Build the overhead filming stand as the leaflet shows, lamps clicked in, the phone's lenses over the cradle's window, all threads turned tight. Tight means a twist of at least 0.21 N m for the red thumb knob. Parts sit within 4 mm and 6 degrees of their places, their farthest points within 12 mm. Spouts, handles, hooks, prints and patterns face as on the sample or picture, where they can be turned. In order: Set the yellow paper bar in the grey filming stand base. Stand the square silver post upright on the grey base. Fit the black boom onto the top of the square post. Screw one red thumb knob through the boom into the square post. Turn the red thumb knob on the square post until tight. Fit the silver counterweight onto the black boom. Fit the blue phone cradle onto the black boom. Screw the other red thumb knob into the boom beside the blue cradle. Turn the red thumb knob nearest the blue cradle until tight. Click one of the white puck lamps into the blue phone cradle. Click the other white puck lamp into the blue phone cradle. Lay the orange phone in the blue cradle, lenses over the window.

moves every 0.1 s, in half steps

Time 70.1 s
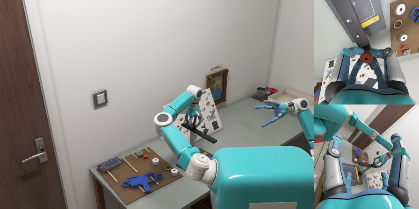C528 R634711617405507471470498595126t500427623i572500623m500572623r428500623e709765595 L547749655501600502452502412021t500517622i517500622m500482622r483500622e503714599

L499498498500514500500
Lt500476484i467500475m500534474r534500474
Lt500478486i468500478m500533477r533500477
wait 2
L502498499500498500500t500488494i482500491m500518491r518500491
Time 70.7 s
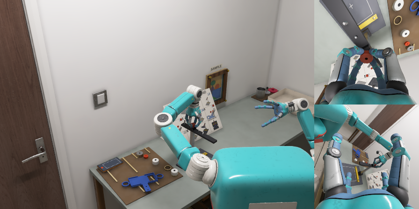C528 R634711617405507471470498595126t500427623i572500623m500572623r428500623e709765595 L547749655501600502447502415021t500517622i517500622m500482622r483500622e503714599

L502496499500496500500t500499500i499500500m500501500r501500500
L499494498500494500500t500501500i501500500m500499500r499500500
L499494498500490500500t500502500i502500500m500498500r498500500
L499496498501470497500t500503499i503500499m500497499r497500499
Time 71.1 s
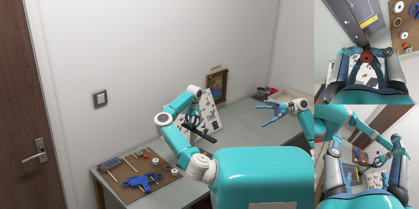C528 R634711617405507471470498595126t500427623i572500623m500572623r428500623e709765595 L547749655500600502453502411027t500520622i520500623m500479623r480500623e503713599

L501496497501444497500t500506500i506500500m500494500r494500500
L501496497500420500500t500507500i506500500r493500500
L501496497500404500500t500505501i505500501e501488497
L499496498501396497500
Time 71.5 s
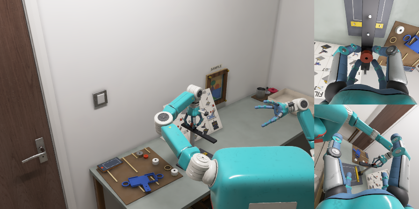C528 R634711617405507471470498595126t500427623i572500623m500572623r428500623e709765595 L547749655501600502515502401039t500526623i526500623m500474623r474500623e503712599

L499496498501394497500t500501501
L499498498501394497500m500499500
L502498499502394499500i501500500
L499496498502396499500
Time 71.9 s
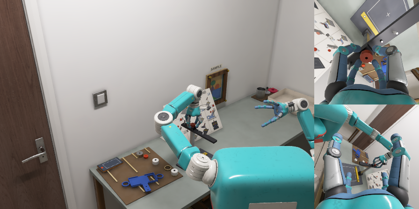C528 R634711617405507471470498595126t500427623i572500623m500572623r428500623e709765595 L547749655501600502582501442040t500527623i527500623m500473623r473500623e503711598

L499496498501396497500
L499496498501394497500
L499498498501394497500
L499498498501394497500
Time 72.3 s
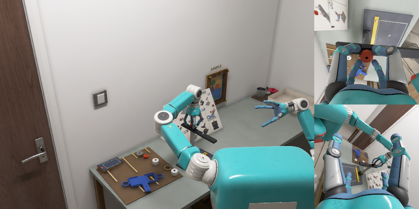C528 R634711617405507471470498595126t500427623i572500623m500572623r428500623e709765595 L547749655501600502598498519040t500527623i527500623m500473623r473500623e503710598

L501496497499394498500
L501496497499394498500
L501498497502394499500
L499498498502394499500e498488495
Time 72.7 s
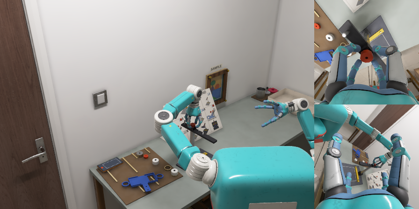C528 R634711617405507471470498595126t500427623i572500623m500572623r428500623e709765595 L547749655501600502555498584040t500527623i527500623m500473623r473500623e503709598

L499496498501394497500
L499496498501394497500
L499498498499396498500
L501496497499394498500
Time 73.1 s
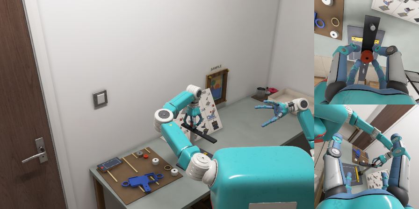C528 R634711617405507471470498595126t500427623i572500623m500572623r428500623e709765595 L546749655501600502477498597040t500527623i527500623m500473623r473500623e503707597

L501496497500394500500
L501496497502396499500
L499498498501394497500
L499498498501394497500
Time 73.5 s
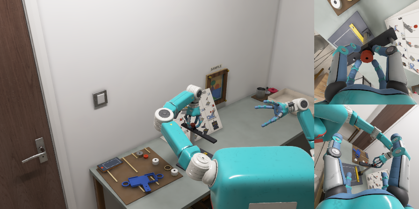C528 R634711617405507471470498595126t500427623i572500623m500572623r428500623e709765595 L546749655501600502414500551040t500527623i527500623m500473623r473500623e503706597

L500496500501396497500
L501496497500412500500
L499496498500434500500
L501498497500462500500e500492496
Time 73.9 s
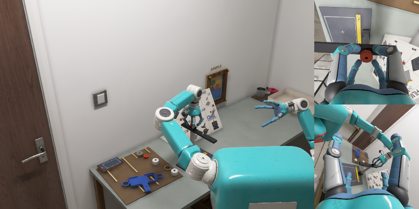C528 R634711617405507471470498595126t500427623i572500623m500572623r428500623e709765595 L547749655501600502400501495040t500527623i527500623m500473623r473500623e503705597

hold
L499496498
hold
Lt500495499i496500500m500503500r503500500
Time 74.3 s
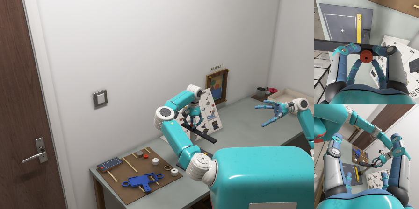C528 R634711617405507471470498595126t500427623i572500623m500572623r428500623e709765596 L546749655500600502400501493040t500527623i527500623m500473623r473500623e504704596

L501498497500502500500t500488499i488500500m500511500r511500500
L501498497500510500500t500489500
L501498497500532500500t500496500i495500500m500507500r510500500
L499498498500556500500m500502499r501500499
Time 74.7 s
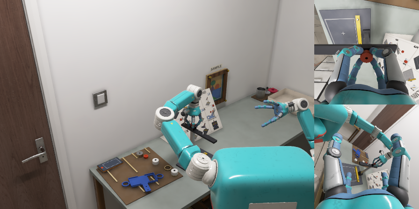C528 R634711617405507471470498595126t500427623i572500623m500572623r428500623e709765596 L547749655501600502400501510026t500519624i520500624m500479624r480500624e504704596

L499500498500578500500t500486492i480500489m500520489r519500489
L499502498501596502500t500475484i466500476m500534476r532500477
L501500497499606503500t500477486i468500478m500532478r531500479
L501500497499606503500t500476485i467500477m500533477r532500478
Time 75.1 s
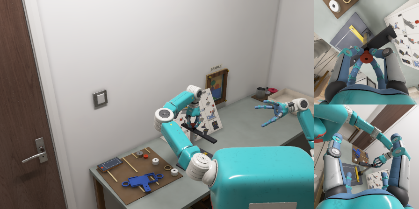C528 R634711617405507471470498595126t500427623i572500623m500572623r428500623e709765595 L547749655501600502432499574022t500517622i517500622m500481622r482500622e503706597

L502500499501606502500t500476484i466500475m500534475r533500476
L499500498500606500500t500474482i464500472m500536472r535500473
L499500498499606503500t500471479i461500467m500539467r538500468
L499500498499606503500t500469476i459500462m500542462r541500463
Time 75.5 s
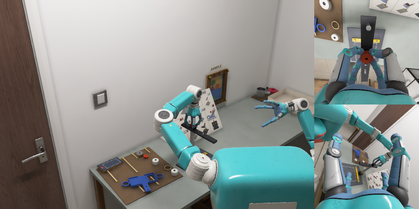C528 R634711617405507471470498595126t500427623i572500623m500572623r428500623e709765595 L547749655501600502506498600021t500516622i517500622m500482622r482500622e503708597

L501498497499606503500
L499498498501606502500
L499498498500606500500
L499498498499606503500
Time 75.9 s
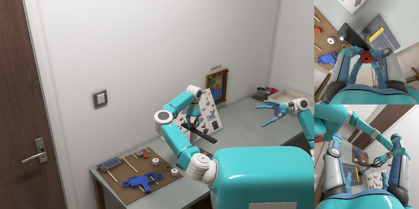C528 R634711617405507471470498595126t500427623i572500623m500572623r428500623e709765595 L547749655501600502569498572021t500516622i517500622m500482622r482500622e503710598

L499498498499608503500
L501498497499606503500
L499498498500604500500
L499498498500606500500
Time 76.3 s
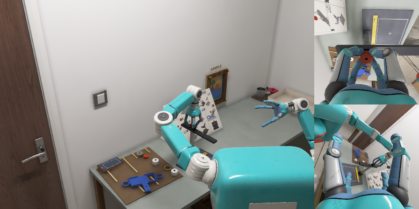C528 R634711617405507471470498595126t500427623i572500623m500572623r428500623e709765596 L547749655501600502599499490021t500516622i517500622m500482622r482500622e503711598

L499498498499606503500
L502498499499606503500
L502498499501608502500
L499498498501606502500
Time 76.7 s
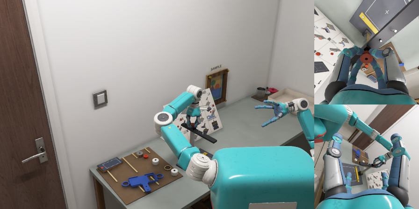C528 R634711617405507471470498595126t500427623i572500623m500572623r428500623e709765596 L547749655501600503561501421021t500516622i517500622m500482622r482500622e503712598

L499498498499606503500
L499498498499606503500
L501498497498606501500
L499498498498602501500
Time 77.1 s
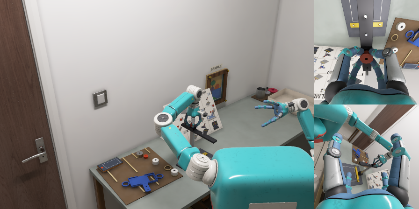C528 R634711617405507471470498595126t500427623i572500623m500572623r428500623e709765596 L547750655501600502486502401021t500516622i517500622m500482622r482500622e503713599

L500498500501588502500
L502498499501568502500
L501498497500540500500
hold
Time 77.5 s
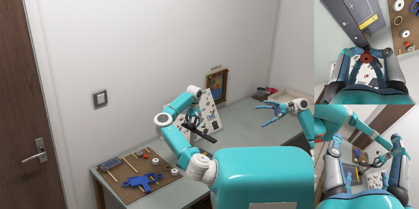C528 R634711617405507471470498595126t500427623i572500623m500572623r428500623e709765596 L547750655501600502447502416021t500516622i517500622m500482622r482500622e503714599

hold
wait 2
L499496498500498500500t500475483i465500474m500535474r534500475
L499496498500496500500t500491496i486500494m500514494r514500494
L501494497500494500500t500501500i501500500m500499500r499500500
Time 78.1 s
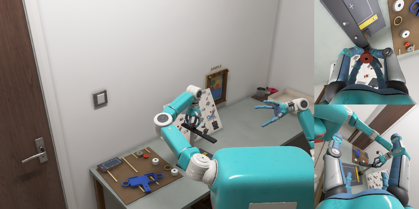C528 R634711617405507471470498595126t500427623i572500623m500572623r428500623e709765596 L547749655501600502448502415022t500517622i517500622m500481622r482500622e503714599

L501494497500490500500t500502500i502500500m500498500r498500500
L500494500502470499500t500503499i502500499m500498499r498500499e499492498
L500496500502444499500t500503499i503500499m500497499r497500499
L499496498502418499500t500506500i507500500m500494500r494500500
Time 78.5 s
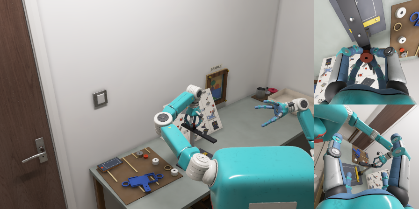C528 R634711617405507471470498595126t500427623i572500623m500572623r428500623e709765595 L547749655501600502470502405028t500520622i521500622m500479622r479500622e503713599

L501498497499400498500t500506501m500495501r494500501
L501496497501394497500
L499496498501392497500t500503501m500498501
L499496498501390497500r499500501
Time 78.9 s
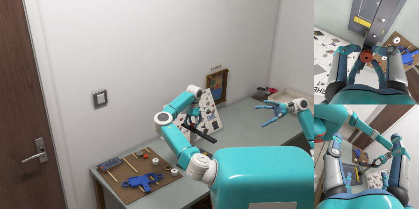C528 R634711617405507471470498595126t500427623i572500623m500572623r428500623e709765595 L547749655501600502545501411039t500526623i527500623m500474623r474500622e503712598

L499498498501390497500
L499498498500392500500
L499496498499392498500e501488497
L501496497501392497500
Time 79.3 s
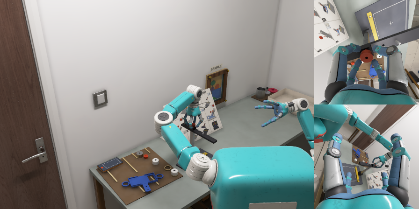C528 R634711617405507471470498595126t500427623i572500623m500572623r428500623e709765595 L547749655501600502596499473040t500527623i527500623m500473623r473500623e503711598

L499496498502392499500
L501498497502392499500
L501498497501392497500
L499496498501390497500
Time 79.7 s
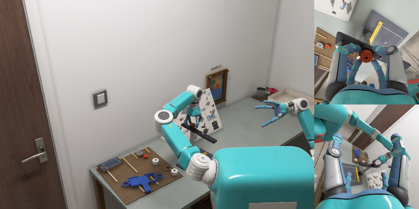C528 R634711617405507471470498595126t500427623i572500623m500572623r428500623e709765595 L547749655501600502585498552041t500527623i527500623m500473623r473500623e503709598

L499496498501390497500
L499496498501392497500
L499496498500392500500
L501498497500392500500
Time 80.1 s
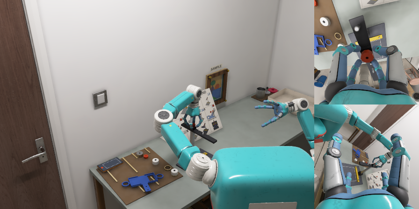C528 R634711617405507471470498595126t500427623i572500623m500572623r428500623e709765595 L546749655501600502519498598041t500527623i527500623m500473623r473500623e503708597

L501498497501392497500
L499496498501392497500
L499496498501392497500e501488497
L501498497501392497500
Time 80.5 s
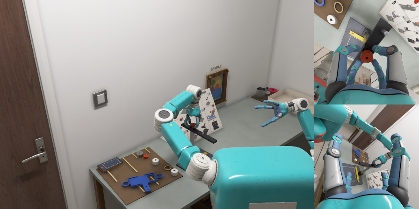C528 R634711617405507471470498595126t500427623i572500623m500572623r428500623e709765595 L546749655501600502441499581041t500527623i527500623m500473623r473500623e503707597

L501496497499392498500
L499496498499392498500
L499498498502394499500
L501498497502410499500
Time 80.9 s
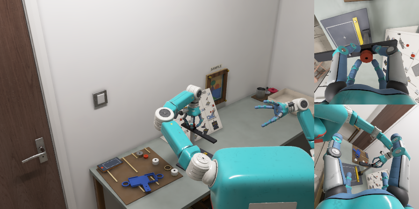C528 R634711617405507471470498595126t500427623i572500623m500572623r428500623e709765596 L546749655501600502401501513041t500527623i527500623m500473623r473500623e503705596

L501496497499430498500
L499496498499460498500
hold
hold
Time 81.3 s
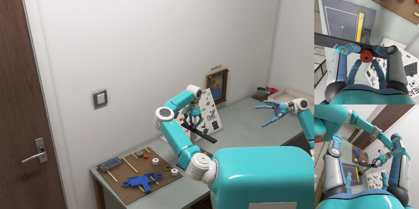C528 R634711617405507471470498595126t500427623i572500623m500572623r428500623e709765596 L547749655501600502402502480041t500527623i527500623m500473623r473500623e503704596

hold
L502498499501504502500t500492500i492500500m500508500r509500500
L502498499501506502500t500488500i489500500m500512500r512500500
L501498497500504500500t500489500i489500500
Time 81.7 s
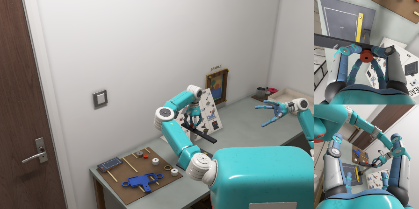C528 R634711617405507471470498595126t500427623i572500623m500572623r428500623e709765596 L547749655500600502402501482029t500521623i522500623m500478624r479500624e504704596

Lt500492496i487500495m500514494r514500494
L499498498t500480487i471500481m500530479r530500479
L499498498500504500500t500472478i462500467m500540465r540500465
L499496498500526500500t500473480i463500469m500538468r538500468
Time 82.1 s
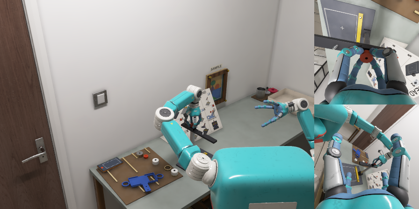C528 R634711617405507471470498595126t500427623i572500623m500572623r428500623e709765595 L547749655501600502401501484022t500517622i518500622m500482622r483500622e503705596

L499496498500552500500t500471477i461500464m500540463r540500463
L501496497501576502500i460500463m500541462r541500462
L501496497501592502500
L501498497499600503500t500471478
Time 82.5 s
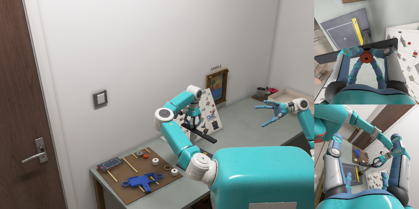C528 R634711617405507471470498595126t500427623i572500623m500572623r428500623e709765596 L547750655501600502407500537021t500517621i518500622m500482622r483500622e503706597

L499498498499600503500
L499500498499600503500
L499500498501600502500
L499500498501602502500
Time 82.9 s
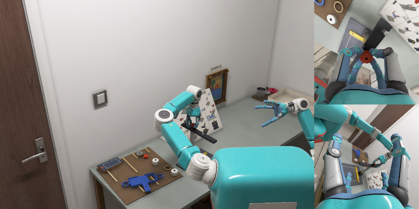C528 R634711617405507471470498595126t500427623i572500623m500572623r428500623e709765595 L547750655501600502450499586021t500517621i518500622m500482622r483500622e503708597

L499502498499602503500e500500500
L501502497499602503500
L501502497499600503500
L499504498499602503500
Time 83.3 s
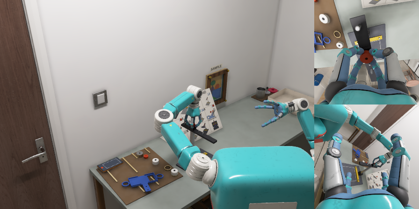C528 R634711617405507471470498596126t500427623i572500623m500572623r428500623e709765595 L547750655501600502533498594021t500517621i518500622m500482622r483500622e503708597

L499504498500602500500
L499506498500602500500
L499506498499602503500
L500506500499600503500
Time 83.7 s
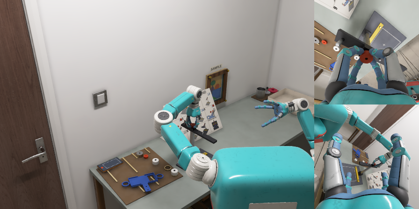C528 R634711617405507471470498595126t500427623i572500623m500572623r428500623e709765595 L547750655501600502590498544021t500517621i518500622m500482622r483500622e503710598

L500508500499602503500
L499508498499602503500
L499508498498602501500
L499508498498602501500
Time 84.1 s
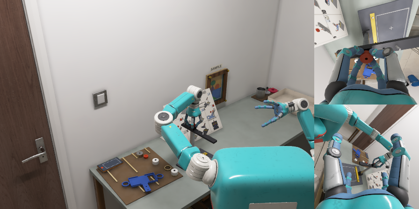C528 R634711617405507471470498595126t500427623i572500623m500572623r428500623e709765595 L547750655501600502595500469021t500517621i518500622m500482622r483500622e503711598

L499508498498598501500
L499508498498584501500
L499508498500564500500
L499508498500536500500
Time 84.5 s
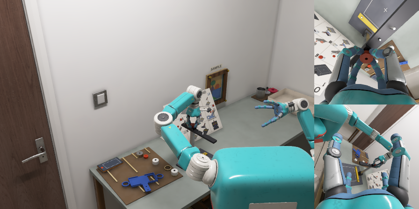C528 R634711617405507471470498595126t500427623i572500623m500572623r428500623e709765595 L547750655501600503559501419021t500517621i518500622m500482622r483500622e503712598

L499508498498514501500
hold
hold
L499508498500528500500
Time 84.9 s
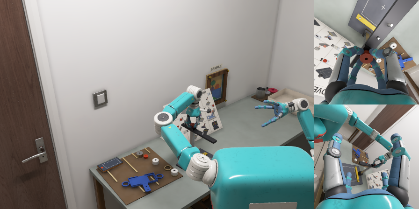C528 R634711617405507471470498595126t500427623i572500623m500572623r428500623e709765595 L547750655501600502554501416021t500517621i518500622m500482622r483500622e503712598

L499508498500554500500
L499508498498540501500
L499508498498516501500
hold
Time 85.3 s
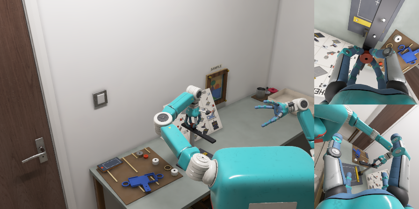C528 R634711617405507471470498595126t500427623i572500623m500572623r428500623e709765595 L546750656501600502531502405022t500517621i518500622m500482622r483500622e503713598

hold
L503504497500500500500t500477485i466500475m500535474r534500474
L503500497500498500500t500492496i486500494m500514494r514500494
L503494497498496501500t500501500i501500500m500499500r500500501
